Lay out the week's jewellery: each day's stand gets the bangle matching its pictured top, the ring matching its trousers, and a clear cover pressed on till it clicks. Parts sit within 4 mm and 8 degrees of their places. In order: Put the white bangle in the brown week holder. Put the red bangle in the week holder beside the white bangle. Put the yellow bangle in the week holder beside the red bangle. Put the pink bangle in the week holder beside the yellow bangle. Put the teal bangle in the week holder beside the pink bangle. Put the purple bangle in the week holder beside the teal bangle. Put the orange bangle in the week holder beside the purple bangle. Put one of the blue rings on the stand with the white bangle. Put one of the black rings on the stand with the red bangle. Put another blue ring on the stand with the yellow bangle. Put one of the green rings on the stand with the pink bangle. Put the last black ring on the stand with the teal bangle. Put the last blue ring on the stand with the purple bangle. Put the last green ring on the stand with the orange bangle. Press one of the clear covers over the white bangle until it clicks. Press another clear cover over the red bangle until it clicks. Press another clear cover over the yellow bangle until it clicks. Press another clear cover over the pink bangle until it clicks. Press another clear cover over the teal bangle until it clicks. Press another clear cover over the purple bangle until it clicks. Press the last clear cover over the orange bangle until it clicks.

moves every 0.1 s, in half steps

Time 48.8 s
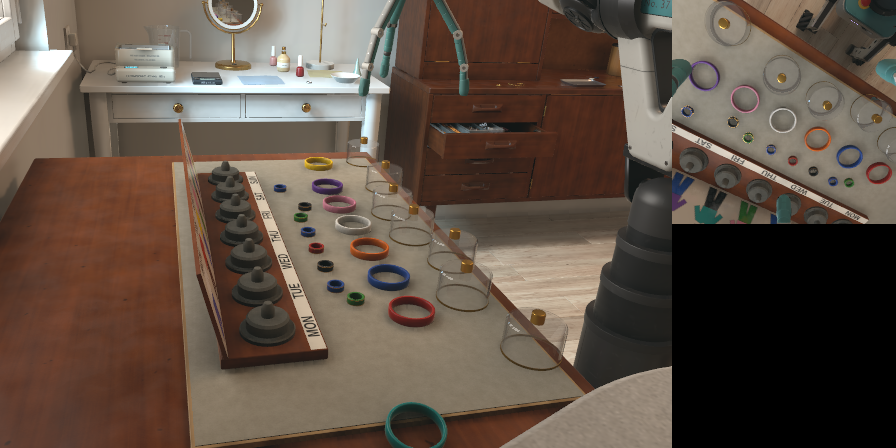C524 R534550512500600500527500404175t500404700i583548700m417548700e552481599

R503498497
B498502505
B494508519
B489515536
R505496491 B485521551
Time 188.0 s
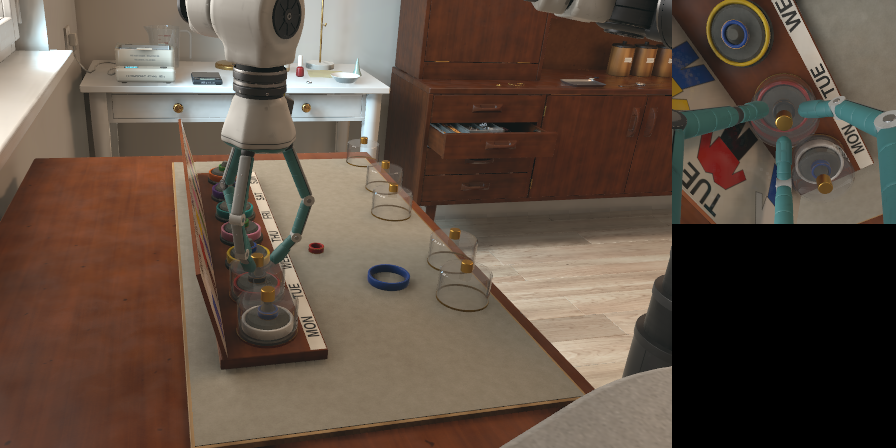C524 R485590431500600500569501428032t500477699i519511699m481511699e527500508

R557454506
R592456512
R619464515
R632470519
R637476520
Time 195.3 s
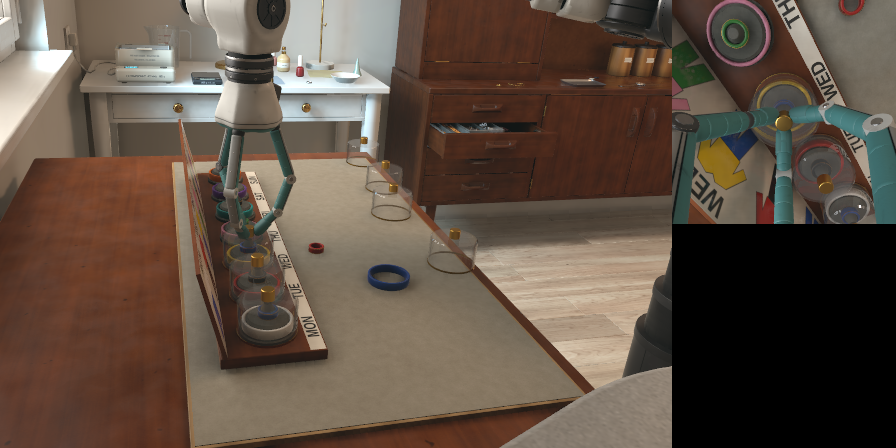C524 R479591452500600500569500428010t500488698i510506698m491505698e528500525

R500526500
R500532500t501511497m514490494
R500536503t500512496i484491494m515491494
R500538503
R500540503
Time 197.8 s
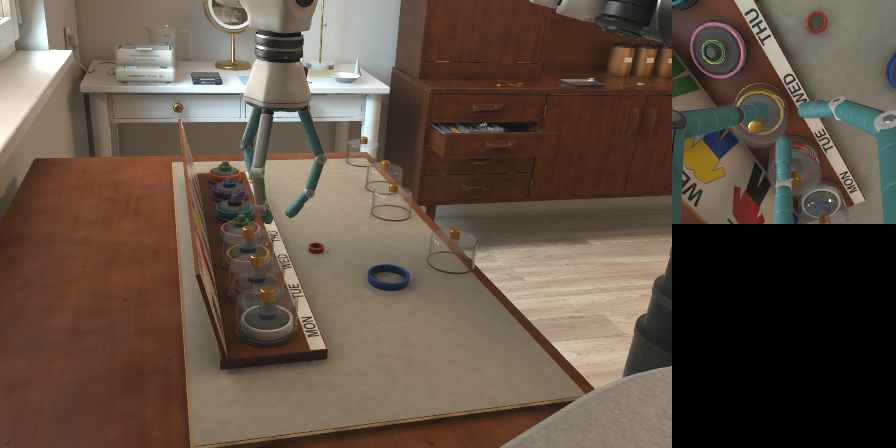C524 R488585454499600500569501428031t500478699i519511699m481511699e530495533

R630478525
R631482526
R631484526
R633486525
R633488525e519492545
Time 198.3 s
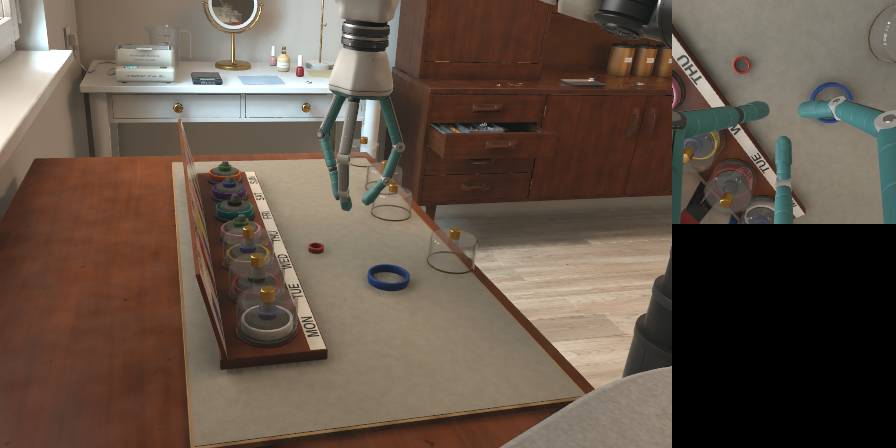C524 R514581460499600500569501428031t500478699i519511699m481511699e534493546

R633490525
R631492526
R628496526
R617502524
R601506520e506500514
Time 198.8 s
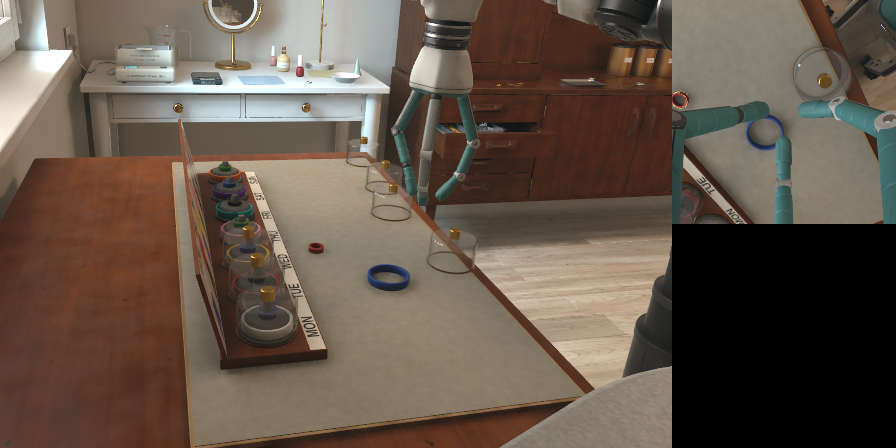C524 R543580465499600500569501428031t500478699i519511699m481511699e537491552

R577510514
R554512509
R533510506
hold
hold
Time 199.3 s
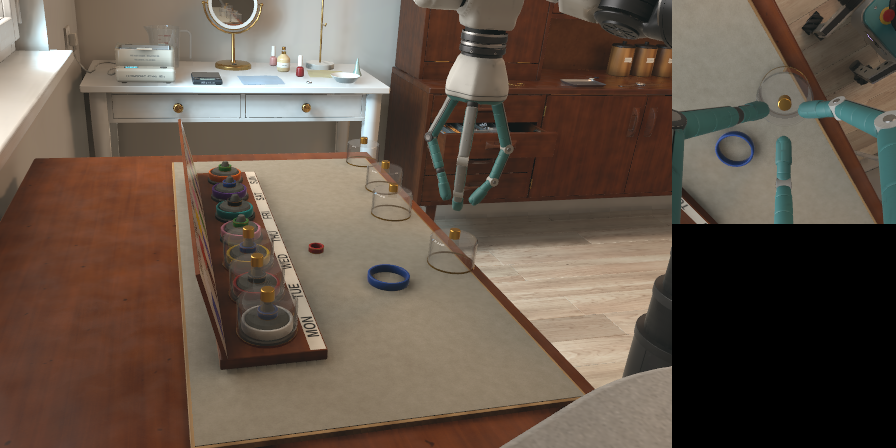C524 R554582468499600500569501428031t500478699i519511699m481511699e537491552

hold
hold
hold
R501524499
R501546499
R501560499
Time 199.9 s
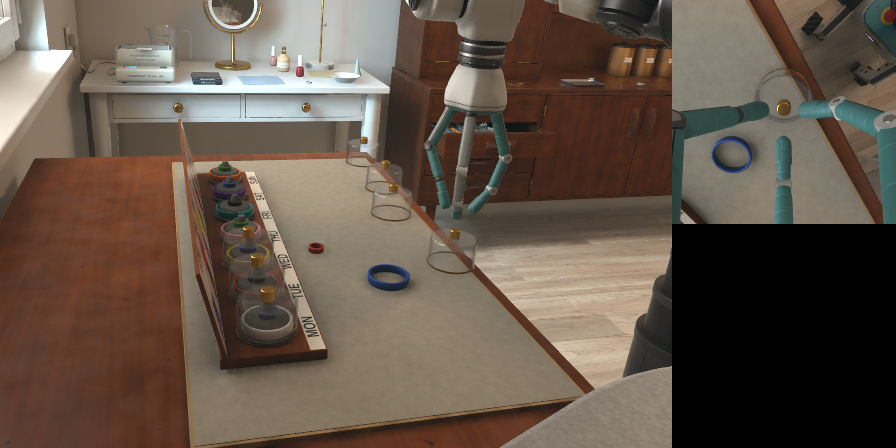C524 R554586468500600500569500428031t500478699i519511699m481511699e536493552

R501556499t500502501i499499501m501499501
R503544500t500501500i498499500m502499500
R503532500t500507498i491495497m509495497
Rt500501500i499499500m501500500
Rt500505499i495497499m505497499
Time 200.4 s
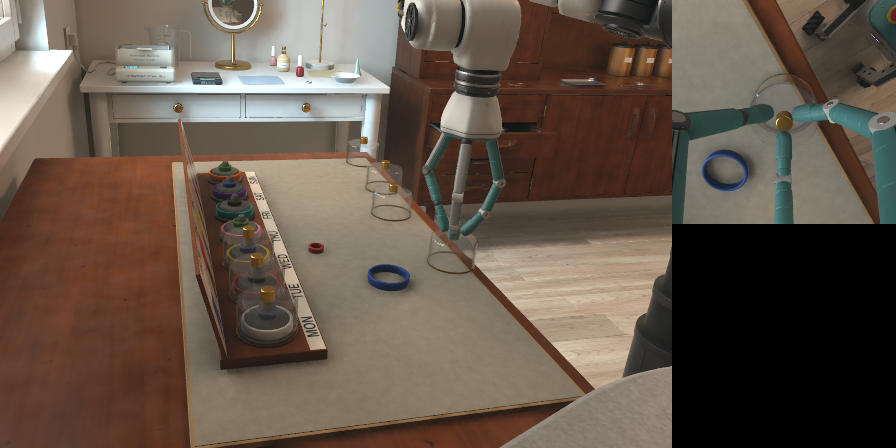C524 R553594468500600500569500428021t500482699i514508698m485508698e535497550

Rt500498501i503502502m497502502
Rt500501501i500500501m500500501
Rt500502501i498499501m502499501
Rt500504500i496498500m504498500
Rt500505500i496498500m504498500
Rt500503499i497498499m503498499
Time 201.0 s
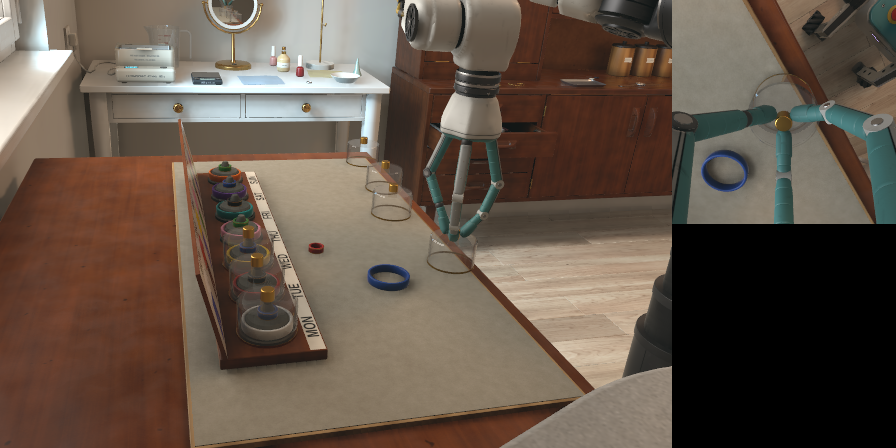C524 R553594468500600500569500428014t500487700i511507700m488507700e535497550

Rt500507498i491495497m509495497
Rt500511495i485491493m515491493
Rt500512495i484491493m517491493
R501496499m516491493
R499478499
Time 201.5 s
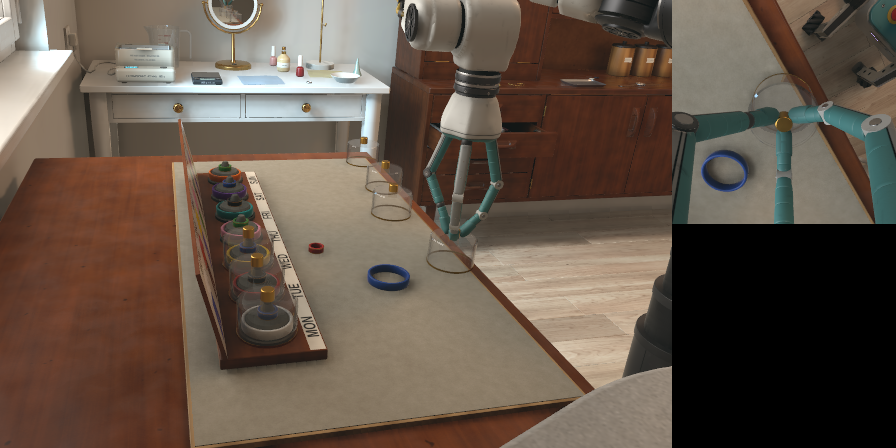C524 R553594468500600500569500428010t500489698i510506699m490506699e535497550

R490460499e509484517
R460444501e515482531
R428440504e518484536
R396446507
R379452507
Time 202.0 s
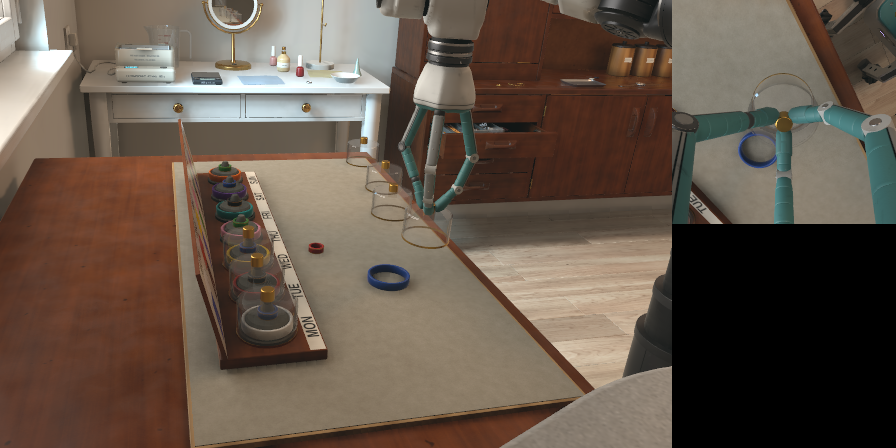C524 R541584468500600500569500428010t500489698i510506699m490506699e537494554

R369460509
R366466509
R365472511
R365476511e495498490
R363478509e491494478
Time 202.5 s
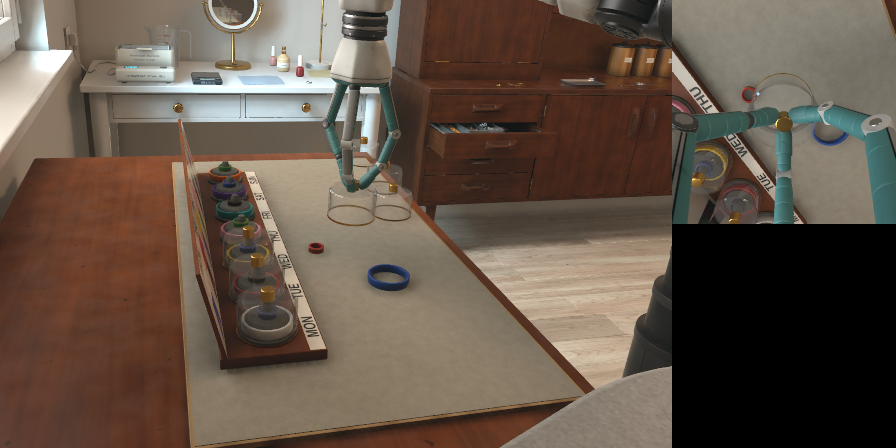C524 R512578470501600500569500428010t500489698i510506699m490506699e537494555

R363480509
R363484509
R366490509
R377494509
R393498507
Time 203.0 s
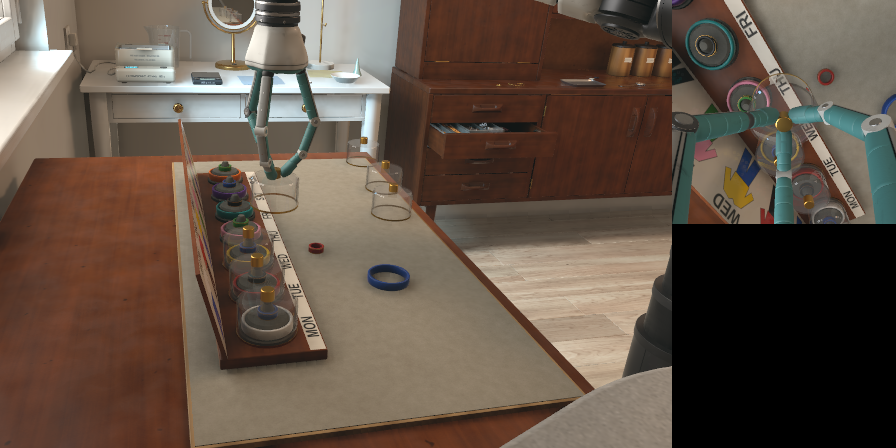C524 R484576472501600500569500428010t500489698i510506699m490506699e534494547

R419506504
R444510505t500510497i484492493
R470508503
R487502502
hold
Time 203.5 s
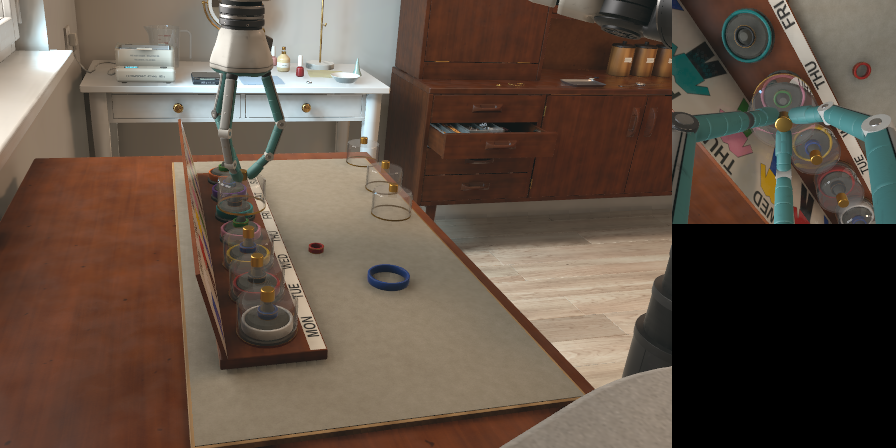C524 R474578473500600500569500428010t500488698i510506699m490506699e532496541

R501498499
hold
hold
R504516498
R504534498
R503548497
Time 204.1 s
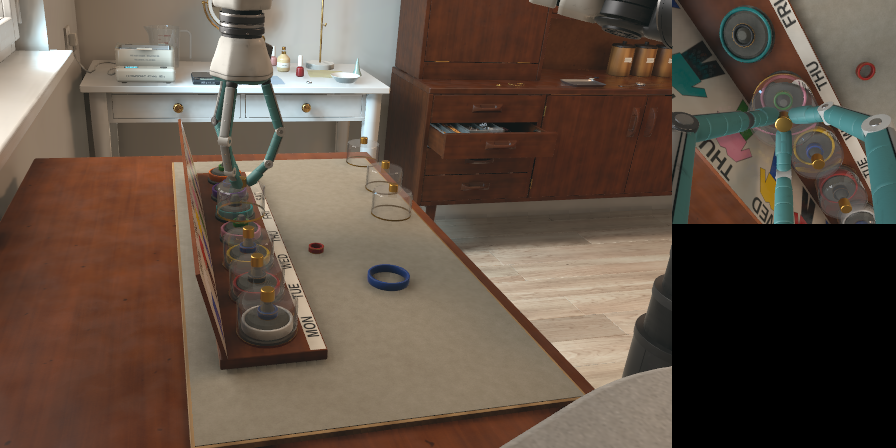C524 R474582473500600500569500428010t500488698i510506699m490506699e531497541

R501548499
R501542499
R503534500e497514494
R504524498e498508496
R504516498
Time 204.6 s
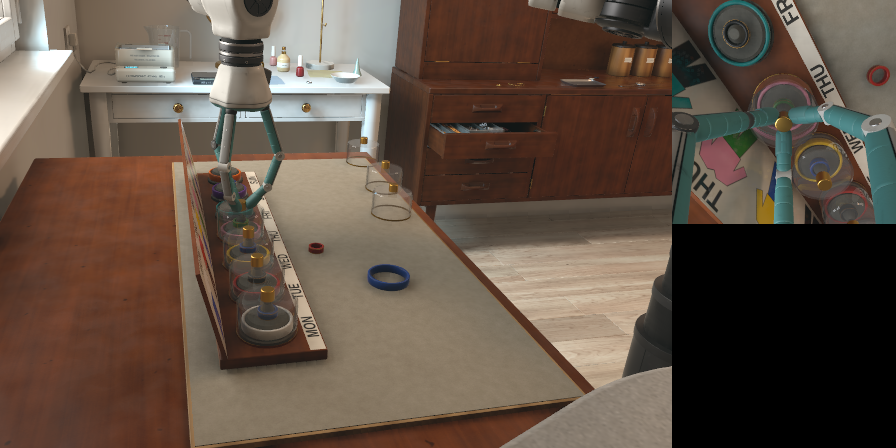C524 R474590473500600500569500428010t500488698i510506699m490506699e531500540

R503512500
R503514500
R503516500
R503520500
R503526500
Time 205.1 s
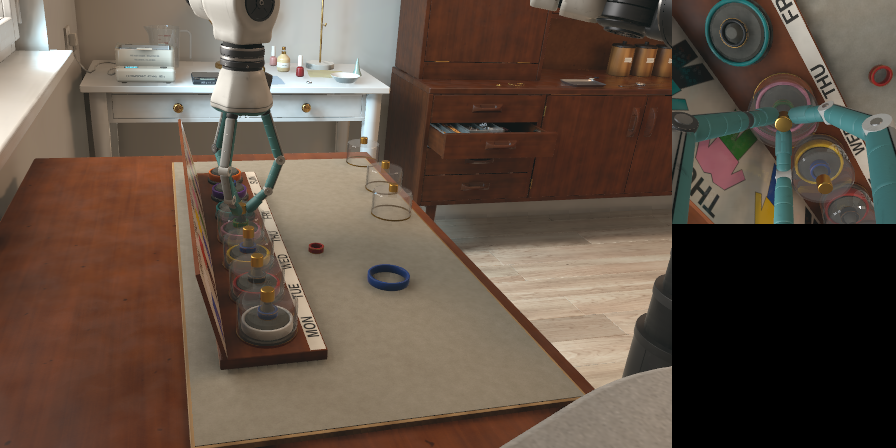C524 R474591473499600500569500428010t500488698i510505698m490506698e531500540

R501530501
R500534500t500512496i485492494
R500538500
R500540500
hold
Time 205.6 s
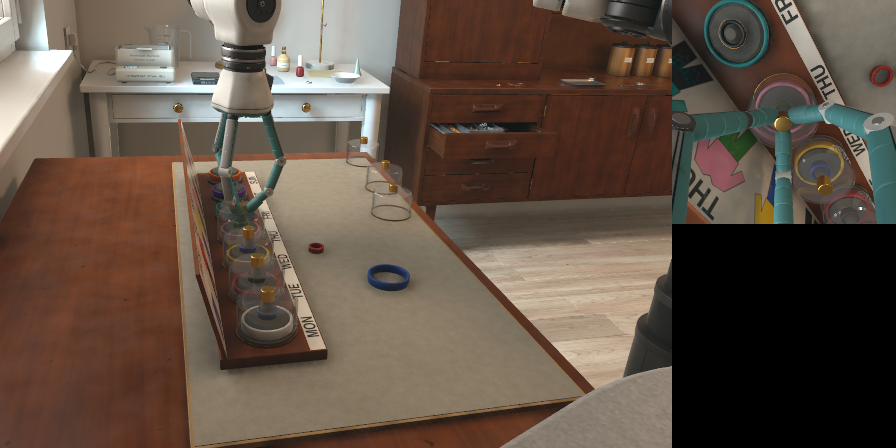C524 R474592473499600500569501428010t500488697i510505697m490505697e530501539

hold
R500518500
R501498501t500509498i488494497m511494497
R501494501t500503499i496498499m504498499
Rt500499500i501500500m499500500
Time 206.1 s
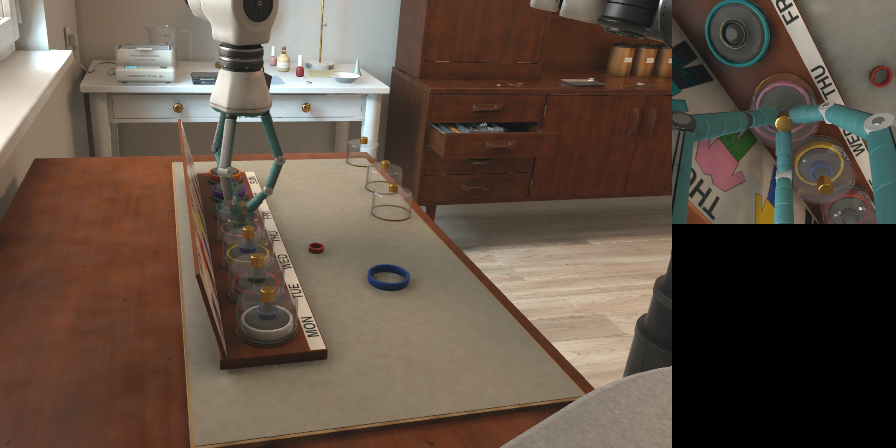C524 R474592473500600500569500428011t500488698i511505698m490506698e531501539

Rt500498500i501500500m499500500
Rt500498500i501500500m498500500
Rt500498500i501501500m498501500
Rt500495500i505503500m494503500
R504496498t500494501i506504501m493504501
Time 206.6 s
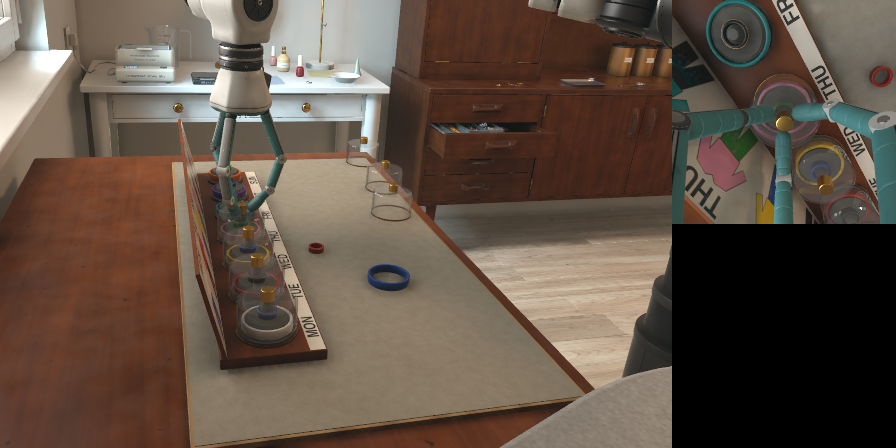C524 R474591473500600500569500428022t500482698i515508698m485508698e531500540

Rt500494501i506504501m494504501
Rt500496501m497502501
R506494500t500498501m498501501
R512478505i501501501
R523460513
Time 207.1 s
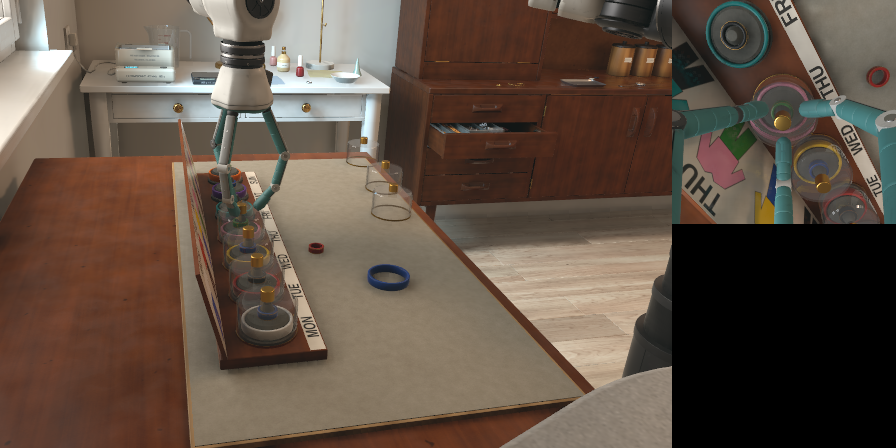C524 R475590473500600500569501428033t500477699i520511699m480511699e531500541

R552454532
R583456555
R606464571e546490609
R616470578
R622476578
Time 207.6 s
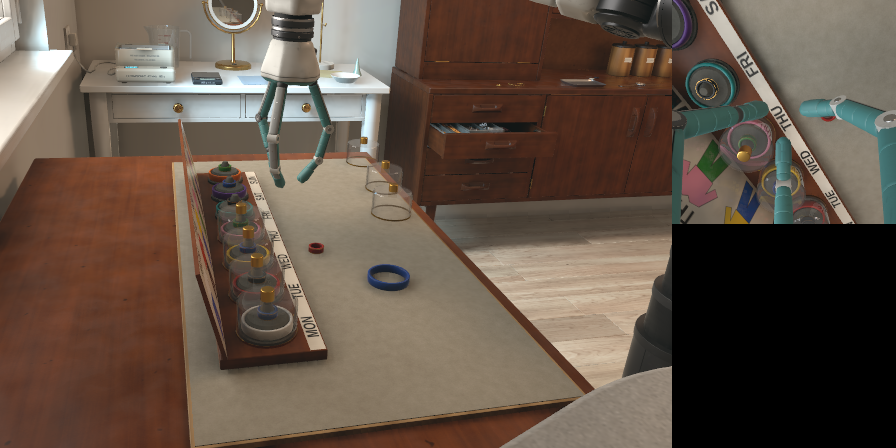C524 R492582485499600500569501428033t500477699i520512700m480511699e538497558

R623482579
R623484579
R623488579
R623490579
R619494578
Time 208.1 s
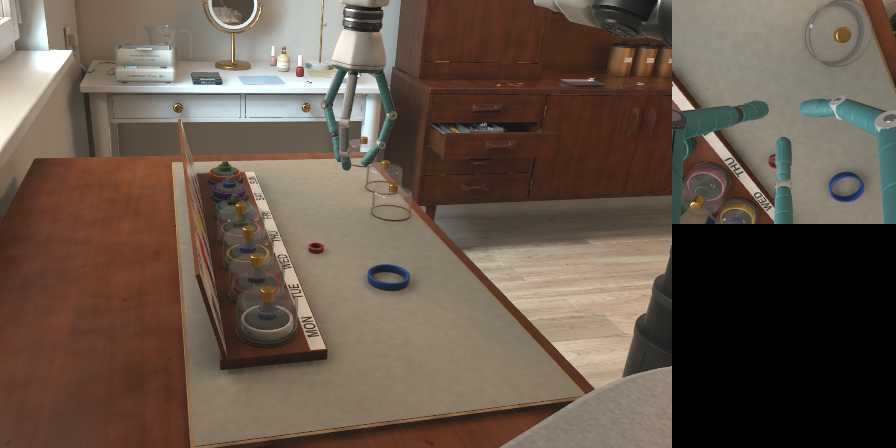C524 R517579502499600500569501428033t500477699i520512700m480511699e554504581

R612498571
R600504563
R578510548e568548550
R554514533e552540535
R532510519
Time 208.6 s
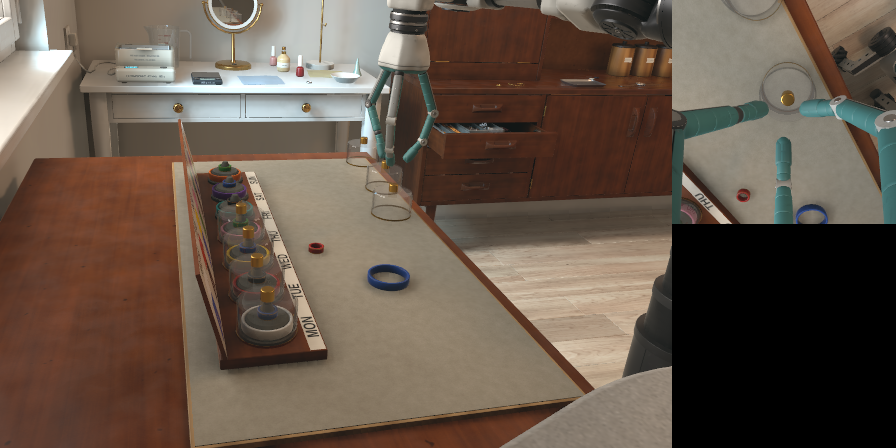C524 R533581513499600500569501428033t500477699i520512700m480511699e569514594

hold
hold
hold
hold
R500522500
R500546500
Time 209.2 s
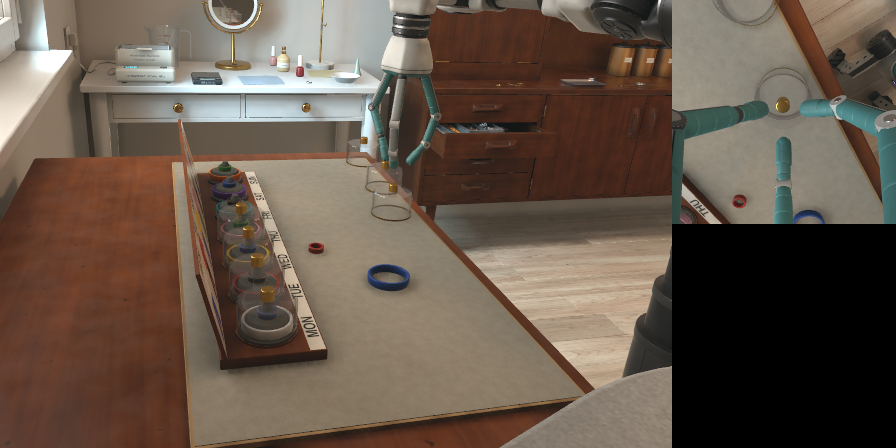C524 R535584514500600500569500428033t500477699i520512700m480511699e570515595

R500560500
R500558500t500503500i497499500m503499500
R501544499i496498499m503498499
R501530499t500507498i491495497m509495497
R501516499t500501500i499499500m501500500
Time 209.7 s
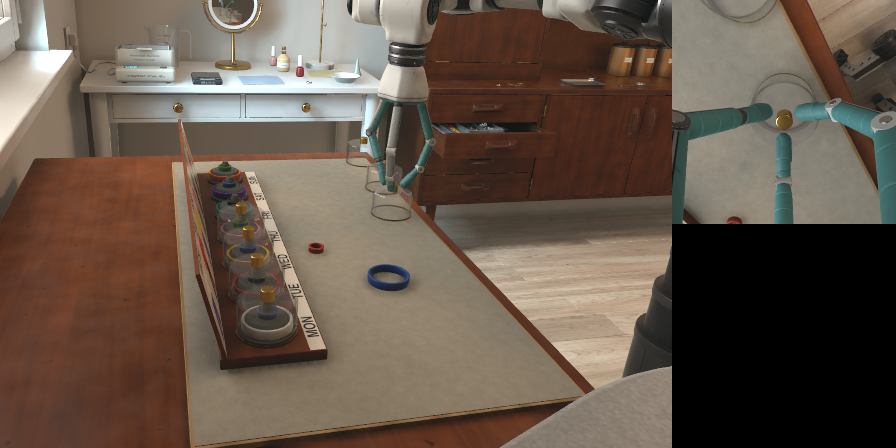C524 R535593514500600500569500428024t500481699i515509698m484509698e570515595

Rt500505499i495497499m506497499
Rt500498501i503501502m497502502
Rt500503499i496498499m504498499
Rt500500501i500500501m499500501
Rt500503501i497498501m503498501
Rt500503501i498499501
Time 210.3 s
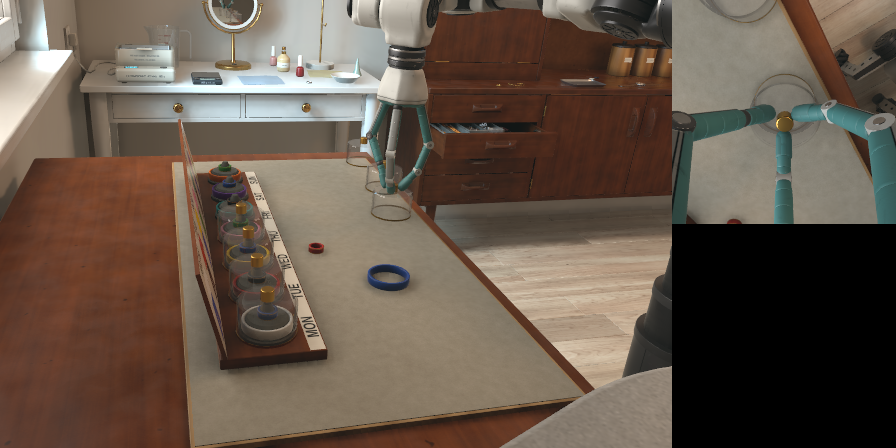C524 R535594514500600500569500428016t500485700i513507700m487507699e570515595

Rt500505500i497498500m504498500
Rt500504499i494497498m506497498
Rt500508497i488493495m512493495
Rt500512494i482490492m517490492
R503494500t500512495
R501478499m516491493
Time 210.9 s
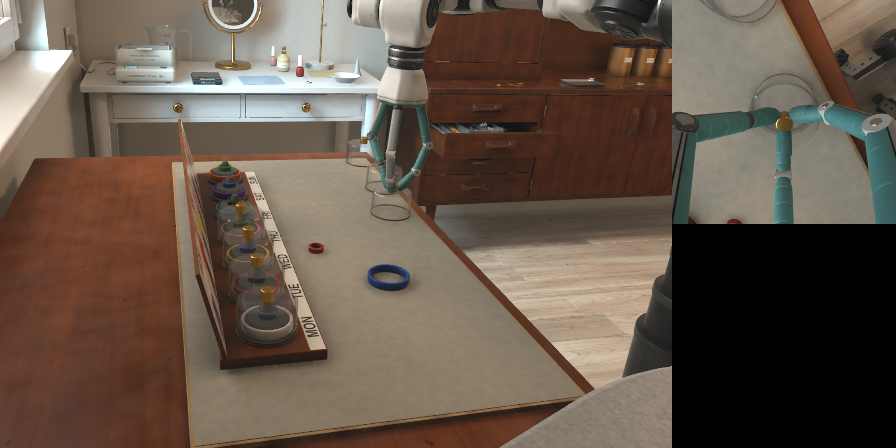C524 R535595514500600500569500428010t500489698i510506699m490506699e570516595

R493458496
R461442486
R430436476
R398440466
R384450460
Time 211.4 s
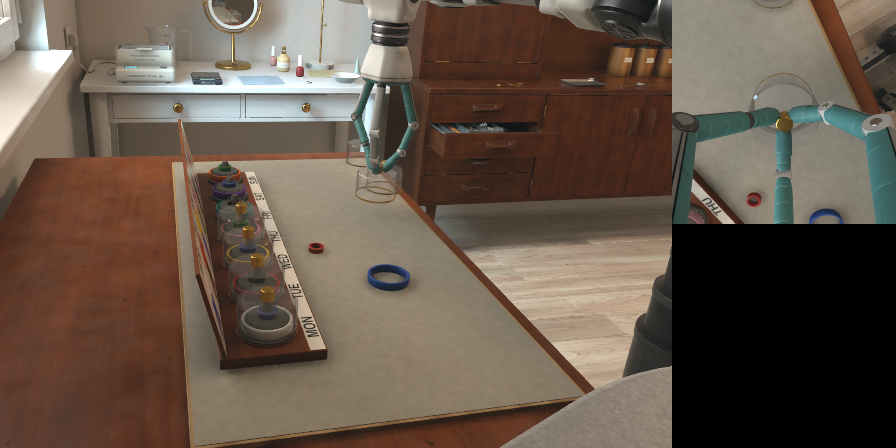C524 R525585511500600500569500428010t500489698i510506699m490506699e564511590

R375458458
R371464457
R368470457
R368474457
R367480458
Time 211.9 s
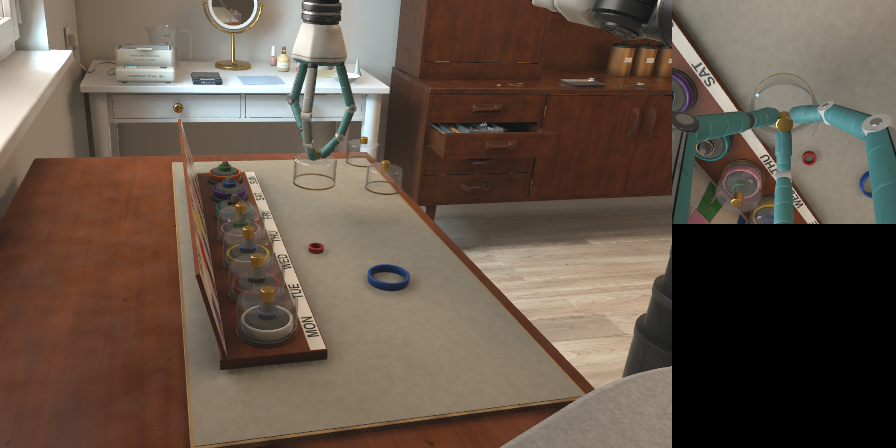C524 R500578503501600501569500428010t500489698i510506699m490506699e548503575

R370484458
R380490462
R395498466
R421504473
R446510482
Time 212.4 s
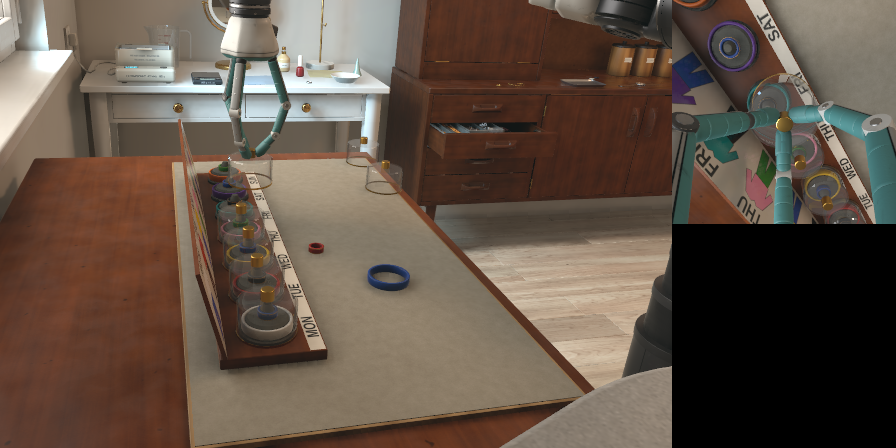C524 R473577495501600500569500428010t500489698i510506699m490506699e537500557

R471508490e487476466
hold
hold
hold
hold
